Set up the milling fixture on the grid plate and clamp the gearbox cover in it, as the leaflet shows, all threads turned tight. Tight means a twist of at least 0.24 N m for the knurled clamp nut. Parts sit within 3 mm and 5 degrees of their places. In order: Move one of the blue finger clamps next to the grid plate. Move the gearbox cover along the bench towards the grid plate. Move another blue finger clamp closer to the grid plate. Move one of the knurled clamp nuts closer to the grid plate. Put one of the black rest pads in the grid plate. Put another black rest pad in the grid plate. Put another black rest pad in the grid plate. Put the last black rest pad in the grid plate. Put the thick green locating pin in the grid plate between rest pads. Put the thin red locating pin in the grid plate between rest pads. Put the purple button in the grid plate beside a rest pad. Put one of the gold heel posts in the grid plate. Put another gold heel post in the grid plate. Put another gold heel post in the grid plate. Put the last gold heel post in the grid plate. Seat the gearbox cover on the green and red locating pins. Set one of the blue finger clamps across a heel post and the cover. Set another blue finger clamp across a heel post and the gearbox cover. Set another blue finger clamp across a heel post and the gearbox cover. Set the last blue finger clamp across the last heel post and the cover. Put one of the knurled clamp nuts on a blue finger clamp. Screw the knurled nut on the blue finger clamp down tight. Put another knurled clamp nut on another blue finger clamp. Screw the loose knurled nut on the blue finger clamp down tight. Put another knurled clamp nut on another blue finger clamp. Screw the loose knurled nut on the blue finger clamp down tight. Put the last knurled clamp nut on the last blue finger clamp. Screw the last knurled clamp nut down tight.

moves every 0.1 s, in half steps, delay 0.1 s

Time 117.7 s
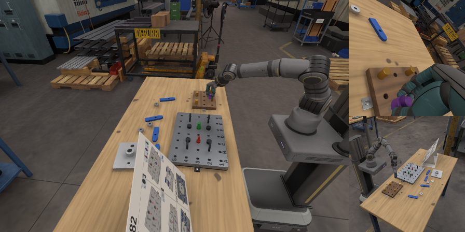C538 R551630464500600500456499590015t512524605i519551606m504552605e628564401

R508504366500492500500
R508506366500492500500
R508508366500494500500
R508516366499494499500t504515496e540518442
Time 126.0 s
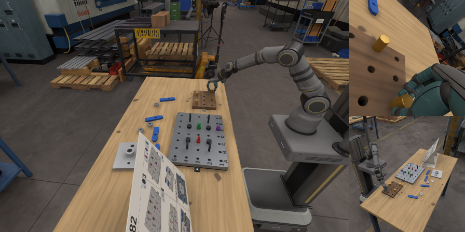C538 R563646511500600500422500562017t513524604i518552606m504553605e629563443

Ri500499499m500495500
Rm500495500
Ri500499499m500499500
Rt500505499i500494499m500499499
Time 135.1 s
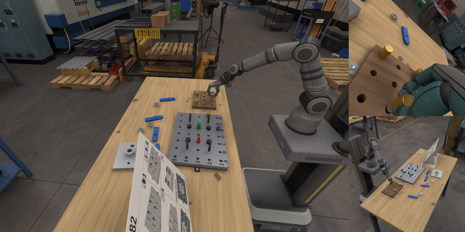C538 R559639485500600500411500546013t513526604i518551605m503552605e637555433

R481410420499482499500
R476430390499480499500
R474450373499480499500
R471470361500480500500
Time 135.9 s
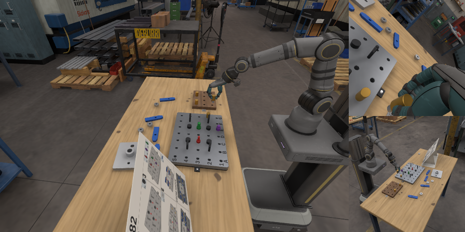C538 R552622448500600500403500525013t513526604i518551605m503552605e648549423

R470492357500478500500
R470492357500480500500
R470492357497480500500
R470492357497480500500
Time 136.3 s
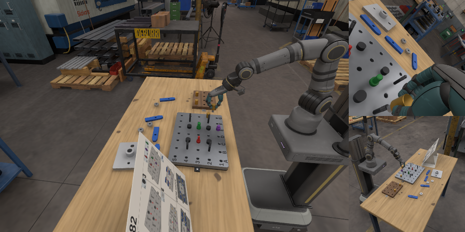C538 R547621424500600501401500513013t513526604i518551605m503552605e648550419

R470492357499478501500
R470492357500478500500
R470494357500478500500
R470500357500480500500
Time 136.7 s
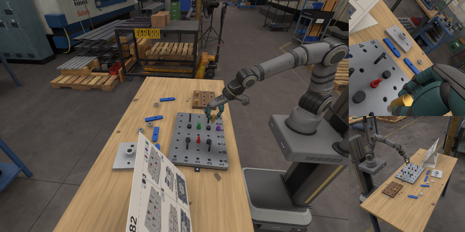C538 R542620400500600500400500501013t513526604i518551605m503552605e643552414

R471514361499480501500
R472538371499480501500e456538445
R474562385499480501500
R482582414500480500500
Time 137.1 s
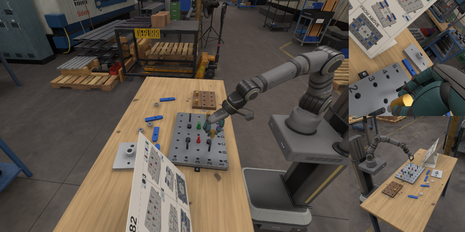C538 R537623377500600500401500489013t513526604i518551605m503552605e637557406

R489588446500484500500
R496578474499488501500
R498560491499492501500
R500536497
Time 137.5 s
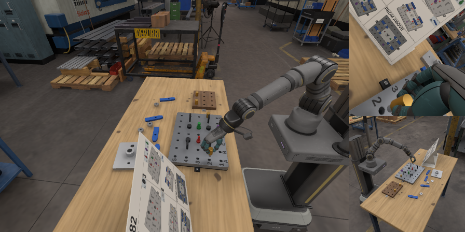C538 R535638367500600500402500480013t513526604i518551605m503552605e629564400

hold
hold
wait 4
R501496504
hold
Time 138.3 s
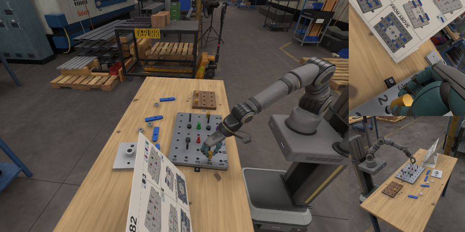C538 R535641367500600500402500479013t513526604i518551605m503552605e629564399

hold
hold
hold
R500502503
R500506503
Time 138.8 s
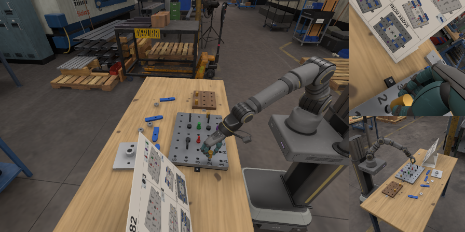C538 R535640367500600500402500479013t513526604i518551605m503552605e629564400

R500510503
R500512503
R500514503
R500514503
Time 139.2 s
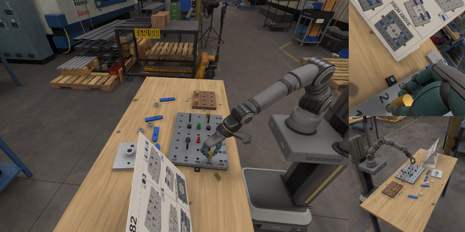C538 R535642368500600500402500479013t513526604i518551605m503552605e628564399

R500514503
R501512501
R501512501t501507498i500495498m500497498
Rt500502500i500499500m500499500
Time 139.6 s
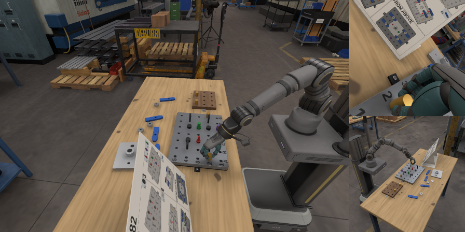C538 R535645368500600500402500479013t513526604i518551605m503552605e628565399

Rt500499500i500501500m500501500
R499500501t500499500i500502500m500502500
Rt500498500i500502500m500502500
Rt500498500i500503500m500503500
Rt500493500i500507500m500507500
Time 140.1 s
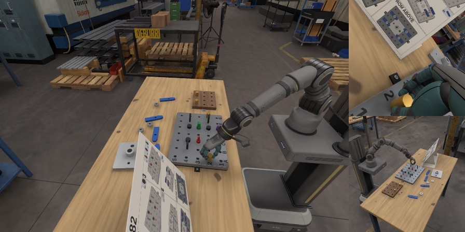C538 R535646367500600500402500479018t513524604i518554605m503554605e627566399

Rm500507500
Rt500496500i500505500
hold
hold
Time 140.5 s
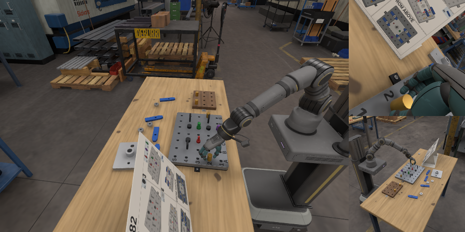C538 R535646367500600500402500479030t513518604i518560605m503561605e627566399

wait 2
R500480503
R501460504
R501436516500504500500
R501422534499510499500
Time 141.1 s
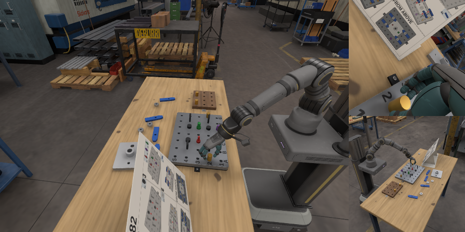C538 R535643368500600500402500479031t513518604i518561605m503561605e628565399

R499424568499516499500
R501436602500518500500
R502458628500520500500
R503476640500520500500
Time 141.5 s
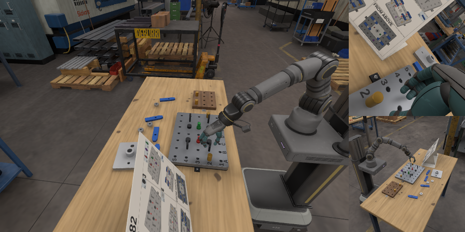C538 R535630379500600500401500488031t513518604i518561605m503561605e633559406

R503492646500520500500
R501500647500520500500
R501504647500520500500
R501504647500520500500
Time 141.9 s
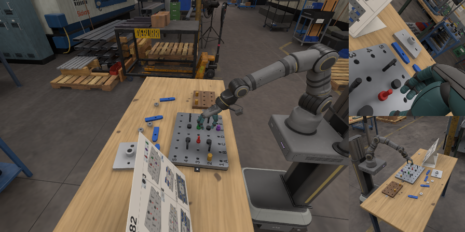C538 R535629403500600500400500499031t513518604i518561605m503561605e635556413

R504506647501520499500
R503506646501520499500
R503506646501520499500
R503506646500520500500
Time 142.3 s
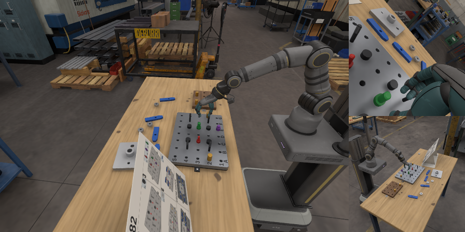C538 R536630424500600500400500509031t513518604i518561605m503561605e635555418

R503506646500520500500
R503506646500520500500
R501504647500520500500
R501506647500520500500
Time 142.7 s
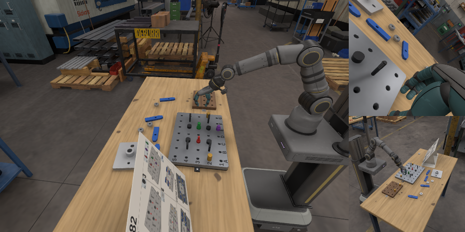C538 R536631448500600500402500521031t513518604i518561605m503561605e633556425

R503506646501520501500
R503508646501520501500
R503510646501520501500e468538548
R503516643500520500500
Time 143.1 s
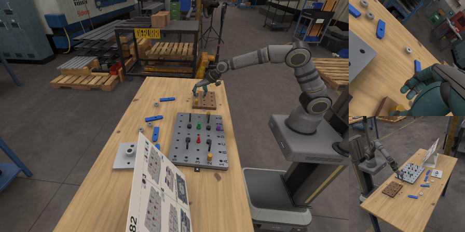C538 R536632476500600500406500533031t513518604i518561605m503561605e627562436

R503526635500520500500
R504536621500518500500
R501548588501516501500
R502554555501512501500
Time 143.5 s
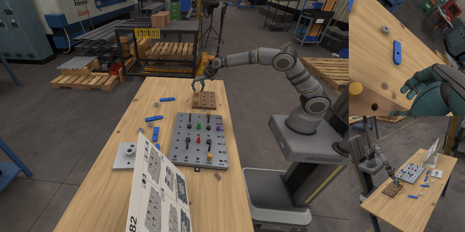C538 R537635496500600499409501542031t513518604i518561605m503561605e622569443

R499552525
R499546511
R500532503
hold
